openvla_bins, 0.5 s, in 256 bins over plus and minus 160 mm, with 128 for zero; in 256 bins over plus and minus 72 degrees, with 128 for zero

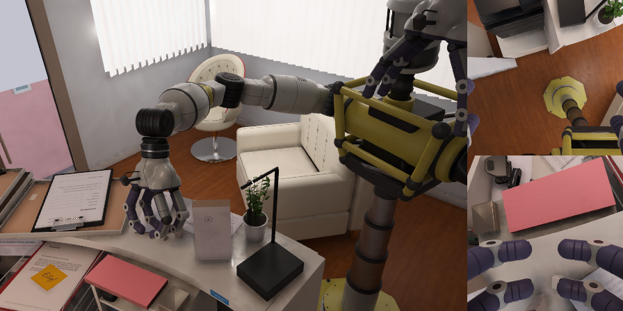R -236 238 1101, -3 99 14, -77 -12 63, 32, tips 29 -29 210, 29 29 211, -29 28 210, -29 -29 210. L 422 -115 832, -10 88 47, -53 -44 72, 202, tips 29 117 235, 29 -117 235, -29 -117 235, -29 117 235. Camera 835, -2 -85 -53

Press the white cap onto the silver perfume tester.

129 132 132 128 128 128 40 128 128 128 128 128 128 128 128 128 128 128 128 128 128 128 128 128 128 255 128 128 128 128 128 128 128 128 128 128 128 128
